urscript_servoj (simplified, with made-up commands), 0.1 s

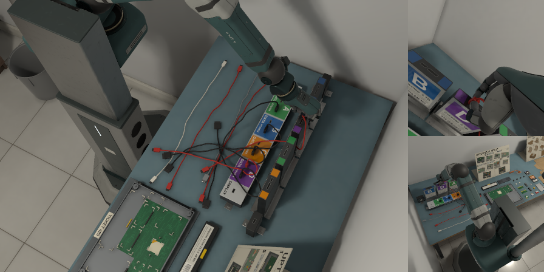R joints 86 54 89 0 4, 122 -651 155, 5 0 -100, 1 -100 0, 0, tips 17 35 106, 19 53 109, 6 45 63. Torso joints 769. Base. Camera -591 -795 1431, 36 27 -89, 48 -87 -7
servoj([1.5023, 0.9399, 1.5568, -0.0059, 0.0777])
rq_move(255)
set_thumb([0.017, 0.035, 0.106])
set_index([0.019, 0.053, 0.109])
set_middle([0.006, 0.045, 0.063])
set_torso([0.769])
set_base([0.000, 0.000, 0.0000])

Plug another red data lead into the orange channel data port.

servoj([1.5024, 0.9485, 1.5513, -0.0050, 0.0771])
set_thumb([0.018, 0.037, 0.105])
set_index([0.020, 0.048, 0.106])
set_middle([0.006, 0.044, 0.066])
